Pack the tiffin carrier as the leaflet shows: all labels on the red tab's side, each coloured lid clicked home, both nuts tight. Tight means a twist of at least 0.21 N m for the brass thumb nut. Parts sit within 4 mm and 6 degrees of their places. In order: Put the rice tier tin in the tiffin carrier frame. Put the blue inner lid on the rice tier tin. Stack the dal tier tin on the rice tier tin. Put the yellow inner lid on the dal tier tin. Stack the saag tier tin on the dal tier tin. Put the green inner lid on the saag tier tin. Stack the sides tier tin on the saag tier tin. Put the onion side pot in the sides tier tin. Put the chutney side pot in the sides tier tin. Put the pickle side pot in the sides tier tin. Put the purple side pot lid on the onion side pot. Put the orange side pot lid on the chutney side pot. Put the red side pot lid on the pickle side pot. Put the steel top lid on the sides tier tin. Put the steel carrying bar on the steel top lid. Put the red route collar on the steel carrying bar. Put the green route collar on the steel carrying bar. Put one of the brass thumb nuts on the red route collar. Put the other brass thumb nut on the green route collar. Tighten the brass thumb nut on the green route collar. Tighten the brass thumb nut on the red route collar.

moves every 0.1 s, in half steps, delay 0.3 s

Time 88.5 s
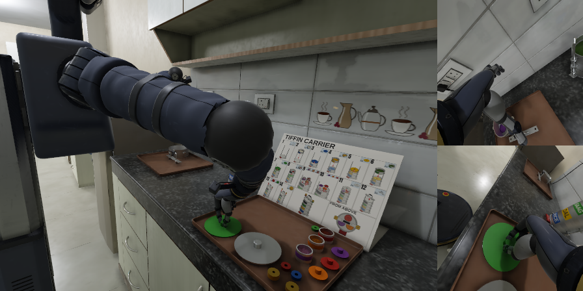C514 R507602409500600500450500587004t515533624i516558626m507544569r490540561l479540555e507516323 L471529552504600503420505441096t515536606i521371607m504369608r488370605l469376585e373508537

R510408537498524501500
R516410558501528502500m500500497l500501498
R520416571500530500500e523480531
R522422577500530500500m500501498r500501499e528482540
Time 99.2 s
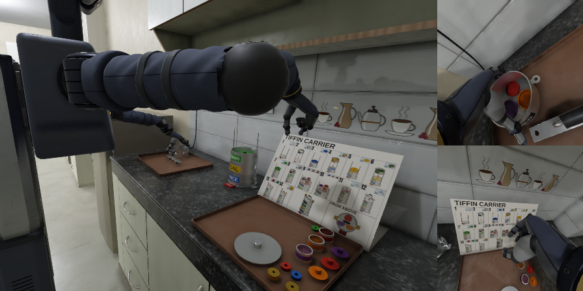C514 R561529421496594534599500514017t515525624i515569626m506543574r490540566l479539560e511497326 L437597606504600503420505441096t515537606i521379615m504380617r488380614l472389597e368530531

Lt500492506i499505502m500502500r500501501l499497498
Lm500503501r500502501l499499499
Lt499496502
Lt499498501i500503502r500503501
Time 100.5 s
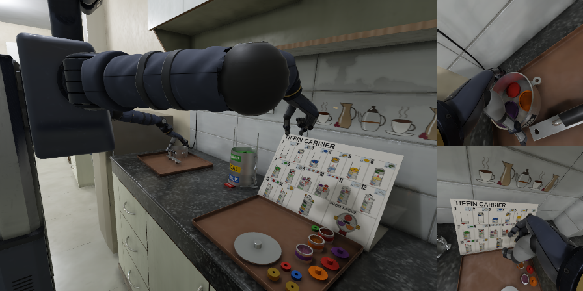C514 R561529421496594534599500514017t515525624i515569626m506543574r490540566l479539560e511497326 L437597606503600503420504441096t515533609i521382617m504383618r487386618l472390598e367530531

hold
L498500499
hold
hold
Li499504502m500503502
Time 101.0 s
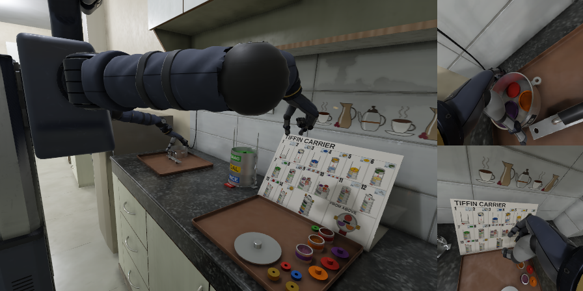C514 R561529421496594534599500514017t515525624i515569626m506543574r490540566l479539560e511497326 L437597606503600503420504441096t515533609i521382617m504383618r487386618l472390598e367530531

hold
Li500503501m500502501r500501500
Lt500499500i500501500m500500499
L498500501t500501499i500499499m500499498r500499499l500499499
L498498501t500502498i500497498m500497498r500497499l500498498
L500494500t500502498i500496497m500496497r500496498l500496497
L500486500i500495496m500495496r500495497l500495497
L500474500i500491493m500490492r500489491l499491491
L502464499i500492494m500491493l499492492
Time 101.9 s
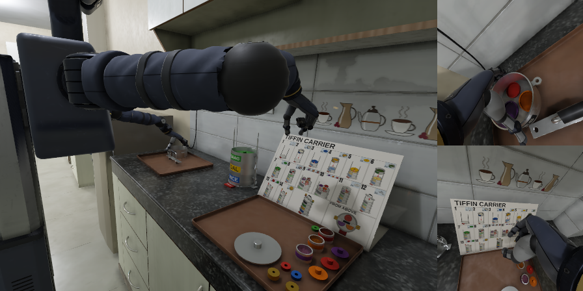C514 R561529421496594534599500514017t515525624i515569626m506543574r490540566l479539560e511497326 L436596605503600503420504441096t515535608i521382616m504382618r487385617l472389597e366529532

L500460500r500493493
L496474499i500498498r500494495
L495492495500502500500l499496495
L495502495
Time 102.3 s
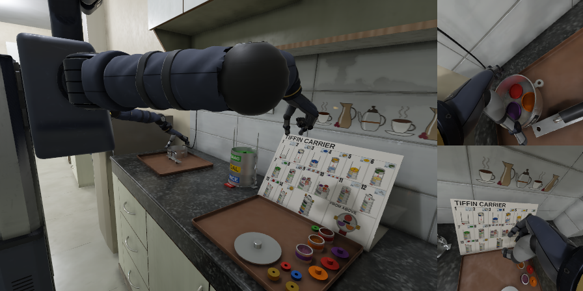C514 R561529421496594534599500514017t515525624i515569626m506543574r490540566l479539560e511497326 L436592605504600503420505441096t515536606i521373609m504372610r487375609l471381590e364527532

Lm501499500
hold
hold
hold
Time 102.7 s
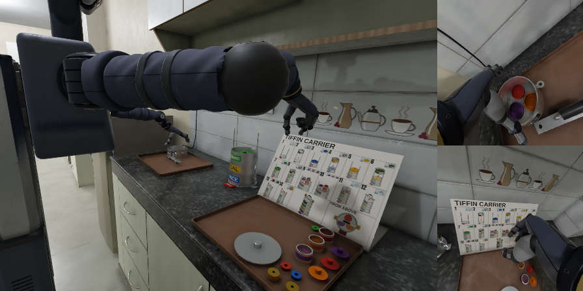C514 R561529421496594534599500514017t515525624i515569626m506543574r490540566l479539560e511497326 L435589605503600503419505441096t515536606i522371607m503370608r487369605l470375584e362526532

L500508500
L500520500
L499530498e510506497
L498534501
L500528500
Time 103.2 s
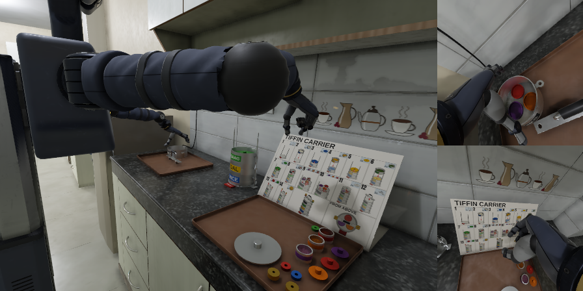C514 R561529421496594534599500514017t515525624i515569626m506543574r490540566l479539560e511497326 L435590605504600503419505441096t515536606i522371607m504369608r487369605l469375583e362526532

L499522498
L500510500500498500500
hold
L500500500
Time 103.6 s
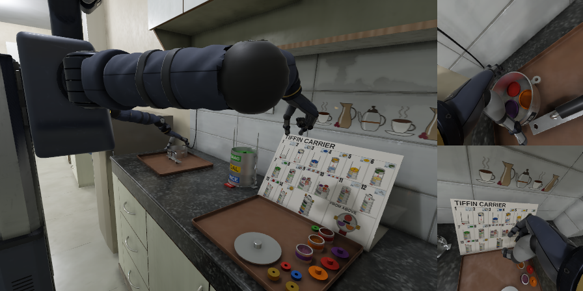C514 R561529421496594534599500514017t515525624i515569626m506543574r490540566l479539560e511497326 L435596605504600503419505441096t515536606i522371607m504369608r487369605l469375583e364528532

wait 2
Lt500493506i500508507m500509507r500509507l502507508
L500502500t500488510i500512510m500513510r500513510l502510511
Lt500493507i500511509m500513510r500513510l502511511
Lt500502498i499501500m500504503r500506505l501504504
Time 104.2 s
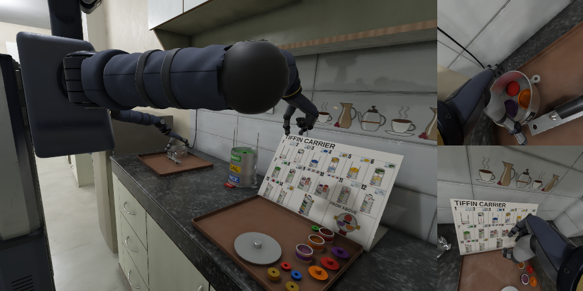C514 R561529421496594534599500514017t515525624i515569626m506543574r490540566l479539560e510497326 L435597605503600503420504441096t515536606i522371607m504370609r487369605l469375584e365529531

Lt500498500i499502500m500500498r500501501
Lt500496501i499502500m500499497l500499499
L498504501t500491506i500506504m500503501r500503501l500502502
Lt500491506
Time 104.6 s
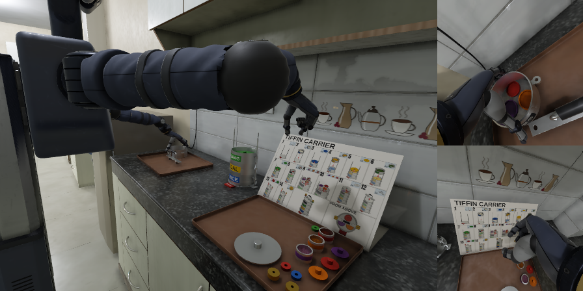C514 R561529421496594534599500514017t515525624i515569626m506543574r490540566l479539560e510497326 L435597605504600503420505441096t515533610i521378614m504379617r487382615l472386595e365529531

Lt499492505i500506503m500504502r501502501
Lt499492504i500507503m500504501
Lt499493504i500508504m500505502r501502501l500501501
Lt499493504i499509505m500506503r500503501l500502501
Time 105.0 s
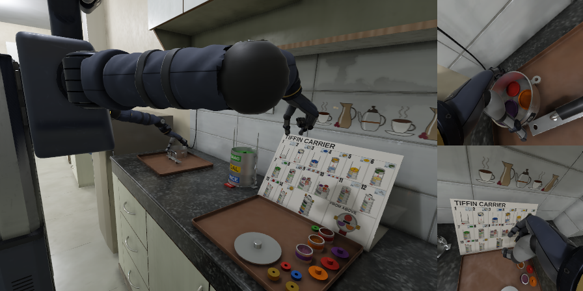C514 R561529421496594534599500514017t515525624i515569626m506543574r490540566l479539560e510497326 L435597605503600503420504441096t516528613i521379615m504380617r487383616l472388596e365529531

Lt499492504i499510505m500507503r500504501l500502502
Lt500490504i499511505m500508503r500503501l500502502
Lt500489504i499512505m500508503l500502502
Lt500489504i499513506m500508503
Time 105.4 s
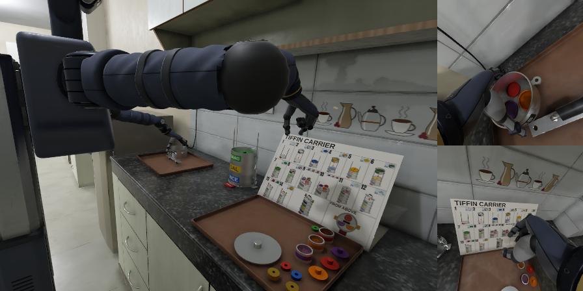C514 R561529421496594534599500514017t515525624i515569626m506543574r490540566l479539560e510497326 L436597605504600503420505441096t515525616i521381616m504381618r487384616l472390598e365529531

L498502499t499489504i499514506m500509503r501503501
L498490499
L499470498t498489504i499516506m500510503r501504502
L503438497
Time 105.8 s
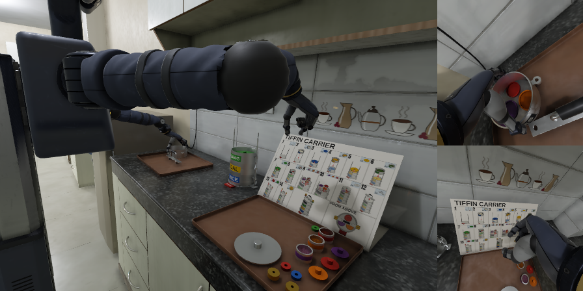C514 R561529421496594534599500514017t515525624i515569626m506543574r490540566l479539560e510497326 L435597605505600504420506441096t517522617i521381616m504382619r487385616l472392600e365529531

L510414491t497487504i499516506r501504502
L524406475t497486504i499517506m501510502r501505502
L539410456t497485505r501506502
L553420444
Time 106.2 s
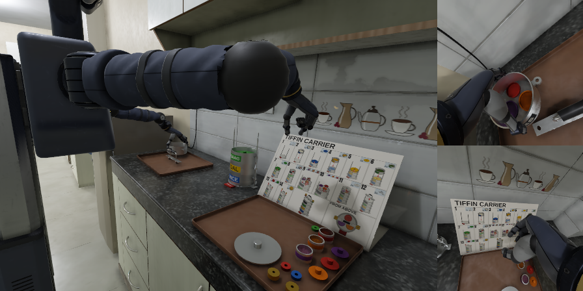C514 R561529421495594533599500514017t515525624i515569626m506543574r490540566l479539560e511497326 L436588605503600503420505441096t517522617i521382617m504383619r487386617l472392600e362526532

L558428440t497483505i499519506m501511502e502476508
L561434437e510478507
L563438435t497481506i499519507r501506502e519482507
L564440432
